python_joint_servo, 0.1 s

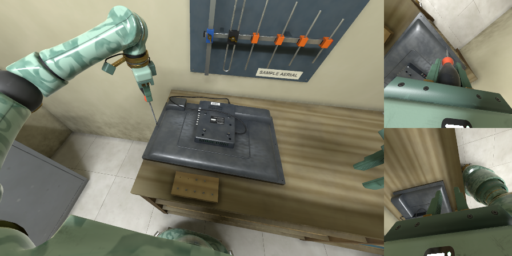R joints 96 81 -69 136 -124 126 101, 355 -328 967, -1 1 -100, -100 0 1, 30. L joints 89 43 -68 93 128 -132 -138, 554 257 924, 0 3 -100, 79 61 2, 35. Torso joints 236. Base. Head 11 53. Camera 184 15 1262, 59 12 -80, 20 -98 0
right.servo_j([1.671, 1.419, -1.196, 2.374, -2.160, 2.195, 1.766])
right.gripper.move(0.030)
left.servo_j([1.562, 0.757, -1.184, 1.624, 2.235, -2.303, -2.400])
left.gripper.move(0.035)
torso.move(0.236)
base.move(0.000, 0.000, 0.000)
head.move(0.200, 0.921)

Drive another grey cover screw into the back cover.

left.servo_j([1.633, 0.767, -1.278, 1.609, 2.250, -2.234, -2.033])
left.gripper.move(0.000)
